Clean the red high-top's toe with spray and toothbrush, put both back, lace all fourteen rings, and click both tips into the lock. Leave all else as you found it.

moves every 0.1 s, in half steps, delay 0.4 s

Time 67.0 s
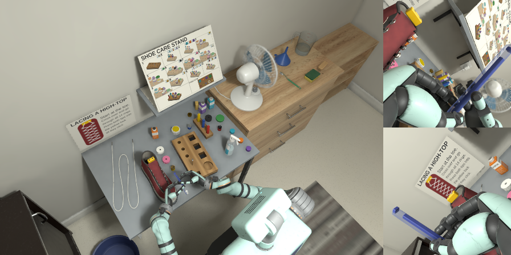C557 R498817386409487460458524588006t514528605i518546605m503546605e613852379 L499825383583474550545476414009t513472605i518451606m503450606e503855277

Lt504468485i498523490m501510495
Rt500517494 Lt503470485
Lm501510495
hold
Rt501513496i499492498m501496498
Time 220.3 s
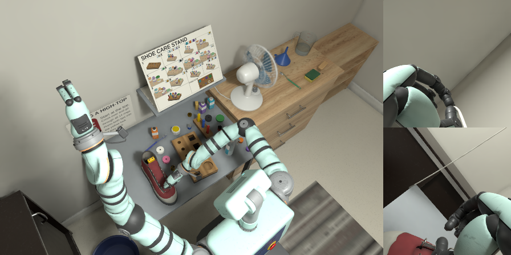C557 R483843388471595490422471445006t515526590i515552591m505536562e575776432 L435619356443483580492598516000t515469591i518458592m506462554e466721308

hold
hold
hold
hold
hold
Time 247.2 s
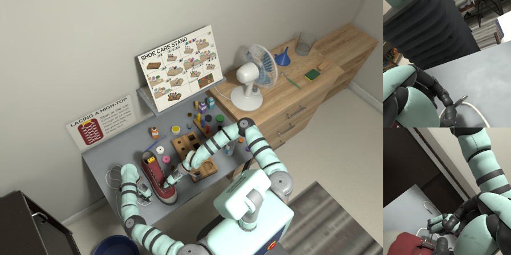C557 R483844388471595490422471445006t515526590i515552591m505536562e575776432 L452868379493598484408500539000t515469590i516456592m505463555e455809327

L514482497502468500500
L511482496502468500500
L512482498502466498500
L509484496502466498500
L507484497500466500500
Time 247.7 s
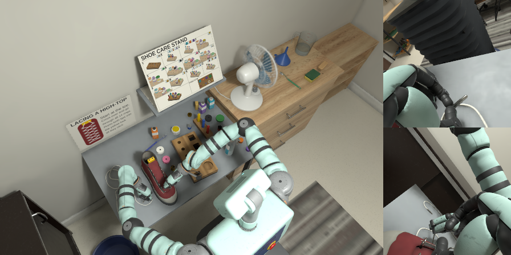C557 R483843388471595490422471445006t515526590i515552591m505536562e575776432 L452866379496598483402500522000t515469590i516456592m505463555e453809323

L505486495500464500500
L503486495500464500500
L503486495500464500500
L504486497500464498500
L501488496500464498500
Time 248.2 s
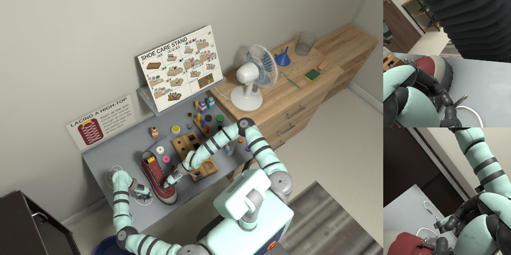C557 R483844388471595490422471445006t515526590i515552591m505536562e575776432 L452862379503598481401500486000t515469590i516456592m505463555e449809314

L501488496500464500500e498496500
L505490495500464498500
L507492495499464496500
L507492497499462494500
L507492497498464492500
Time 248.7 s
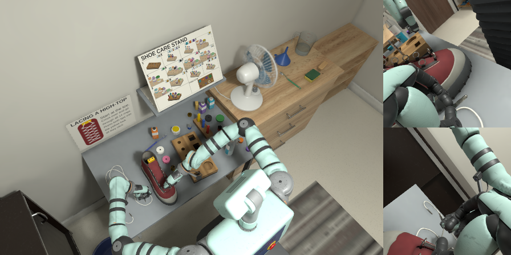C557 R483844388471595490422471445006t515526590i515552591m505536562e575776432 L452858379509598482412500453000t515469590i516456592m505463555e445809304

L509494494498464492500
L509494496499464494500
L509492496499464494500
L511492496498464492500
L509492496498464492500
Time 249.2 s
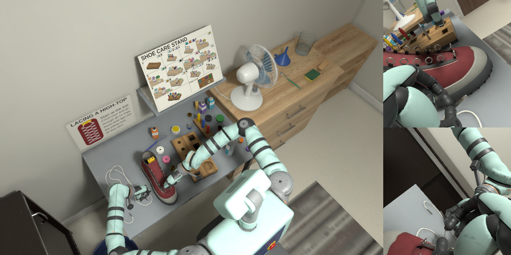C557 R483844388471595490422471445006t515526590i515552591m505536562e575776432 L453856378519597486433502426000t515469590i516456592m505463555e443808294

L509494496497464494500
L509494496499464494500
L509494494499464494500
L511492494499464494500
L511494496499464494500
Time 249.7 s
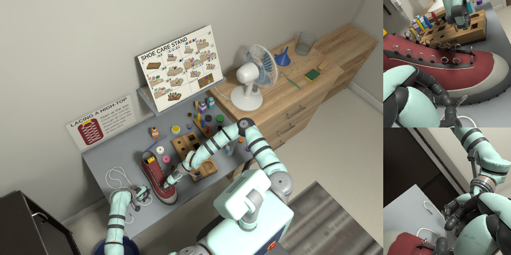C557 R483844388471595490422471445006t515526590i515552591m505536562e575776432 L455853378530595492463504407000t515469590i516456592m505463555e442808285

L509494496499464494500
L509492496499464494500
L511492496498464492500
L513494495497464494500
L517498495497464496500
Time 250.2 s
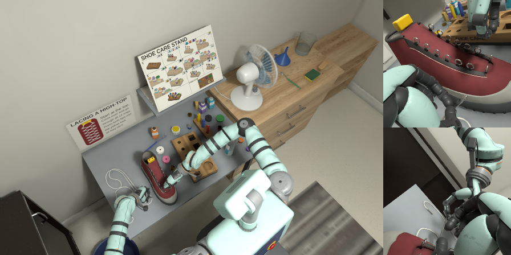C557 R483844388471595490422471445006t515526590i515552591m505536562e575776432 L458851378536593502497503400000t515469590i516456592m505463555e442805277

L520498496500464498500
L520498498500464500500
L520500498500462500500
L520500496500462500500
L520500496500464500500
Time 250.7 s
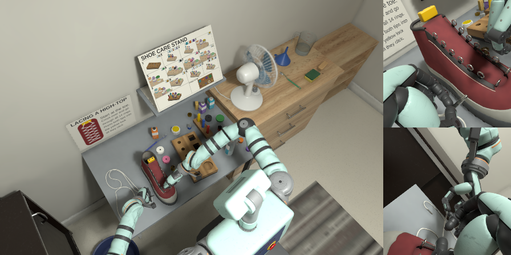C557 R483844388471595490422471445006t515526590i515552591m505536562e575776432 L460850377539591513531500405000t515469590i516456592m505463555e442802273

L520500498500464500500
L520498498500462500500
L520498498500462500500
L522500498500464500500
L522500498500464500500
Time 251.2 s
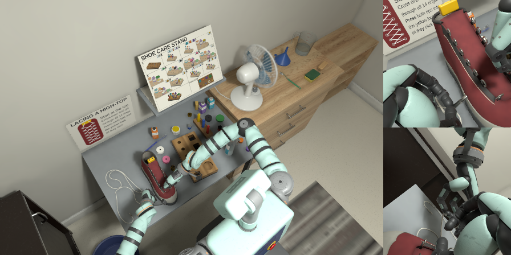C557 R483844388471595490422471445006t515526590i515552591m505536562e575776432 L464849377532591526562500422000t515469590i516456592m505463555e444809273

L522500498498464500500
L522500498498464500500
L522500500500462502500
L524500499500464500500
L524502499500466498500e555558552
